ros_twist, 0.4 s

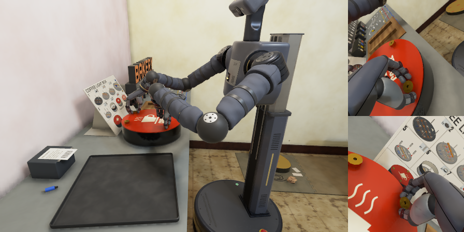R 612 -174 98, 2 0 -100, 100 -3 2, 19, tips 11 28 124, 23 61 124, 6 62 124, -10 40 61, -21 40 55. L 437 28 100, -1 -2 -100, 24 97 -2, 29, tips 17 -25 125, 23 -69 126, 6 -68 125, -10 -40 64, -21 -39 58. Base. Camera 481 927 504, -8 -92 -37, -100 9 0

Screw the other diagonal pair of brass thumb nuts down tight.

right_twist: {linear: {x: 0.000, y: -0.002, z: 0.000}, angular: {x: -0.01, y: 0.01, z: -0.92}}
right_gripper: {position: 0.003}
right_thumb: {thumb_x: 0.006, thumb_y: -0.001, thumb_z: -0.001}
right_index: {index_x: 0.000, index_y: 0.000, index_z: 0.000}
right_middle: {middle_x: 0.000, middle_y: 0.000, middle_z: 0.000}
right_ring: {ring_x: 0.001, ring_y: 0.002, ring_z: -0.004}
right_little: {little_x: -0.002, little_y: 0.000, little_z: -0.004}
left_twist: {linear: {x: 0.000, y: 0.000, z: 0.000}, angular: {x: 0.00, y: 0.00, z: 0.00}}
left_gripper: {position: 0.028}
left_thumb: {thumb_x: 0.000, thumb_y: 0.000, thumb_z: 0.000}
left_index: {index_x: 0.000, index_y: 0.000, index_z: 0.000}
left_middle: {middle_x: 0.000, middle_y: 0.000, middle_z: 0.000}
left_ring: {ring_x: 0.000, ring_y: 0.000, ring_z: 0.003}
left_little: {little_x: 0.000, little_y: 0.000, little_z: 0.000}
cmd_vel: {linear: {x: 0.000, y: 0.000}, angular: {z: 0.000}}
